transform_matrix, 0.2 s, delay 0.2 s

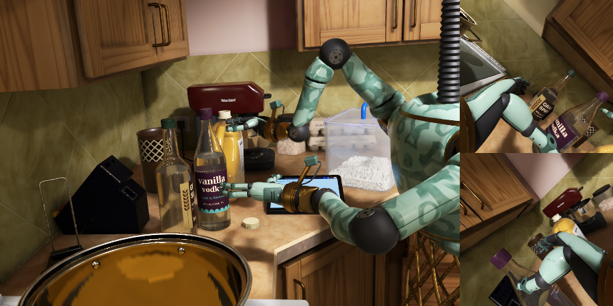R 485 -340 1208, 100 -4 -4, -4 -100 0, 64, tips 12 1 104, 17 77 105, 3 78 105. L 454 -121 1121, 31 -95 0, -95 -31 0, 81, tips 13 31 89, 18 -110 90, 4 -110 91. Camera 514 840 1448, -2 -97 -26, -100 4 -7
right matrix: 0.037 -0.036 0.999 0.485 -0.001 -0.999 -0.036 -0.340 0.999 0.000 -0.037 1.208; gripper: 0.064; thumb: 0.012 0.001 0.104; index: 0.017 0.077 0.105; middle: 0.003 0.078 0.105
left matrix: -0.001 -0.952 0.305 0.454 0.000 -0.305 -0.952 -0.121 1.000 -0.001 0.001 1.121; gripper: 0.081; thumb: 0.013 0.031 0.089; index: 0.018 -0.110 0.090; middle: 0.004 -0.110 0.091

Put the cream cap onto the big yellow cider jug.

right matrix: 0.172 -0.020 0.985 0.457 -0.005 -1.000 -0.019 -0.339 0.985 -0.002 -0.172 1.117; gripper: 0.065; thumb: 0.012 0.000 0.105
left matrix: 0.000 -0.952 0.306 0.456 0.000 -0.306 -0.952 -0.121 1.000 0.000 0.000 1.120; thumb: 0.013 0.032 0.089; index: 0.018 -0.110 0.089; middle: 0.004 -0.111 0.092
